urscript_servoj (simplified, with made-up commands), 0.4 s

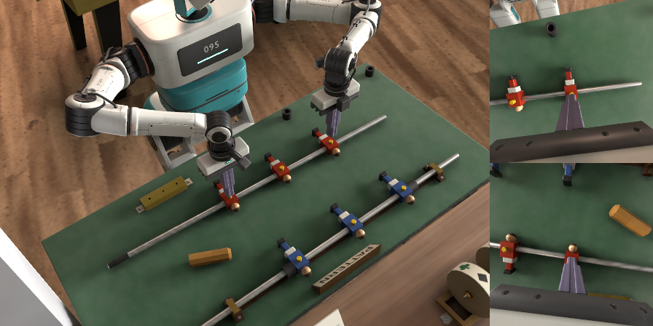R joints 116 35 -116 104 -71 75 63, 443 -152 59, 0 0 -100, -1 -100 0, 0. L joints 90 44 -78 103 93 -101 -121, 452 198 80, 0 0 -100, 2 100 0, 0. Torso joints 302. Base. Camera 1185 -495 1172, -56 30 -77, 55 84 -7
right: servoj([2.0324, 0.6050, -2.0251, 1.8230, -1.2370, 1.3137, 1.0964])
right: rq_move(255)
left: servoj([1.5686, 0.7672, -1.3683, 1.8060, 1.6175, -1.7662, -2.1142])
left: rq_move(255)
set_torso([0.302])
set_base([0.000, 0.000, 0.0000])

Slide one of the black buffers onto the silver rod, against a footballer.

right: servoj([2.0481, 0.6079, -2.0125, 1.8194, -1.2220, 1.3337, 1.0919])
left: servoj([1.5682, 0.7674, -1.3685, 1.8070, 1.6168, -1.7657, -2.1139])
set_base([0.000, 0.000, -0.0006])
